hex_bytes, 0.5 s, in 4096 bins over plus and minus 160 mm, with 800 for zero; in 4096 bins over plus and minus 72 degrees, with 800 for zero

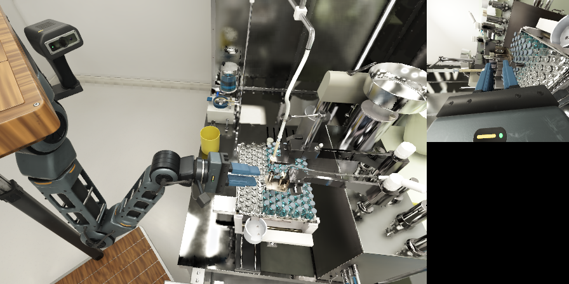R 101 506 319, 98 19 2, -18 92 -35, 24. Camera 1686, 0 76 65, 100 0 0

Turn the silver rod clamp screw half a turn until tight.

72999281987A8E3671BE9
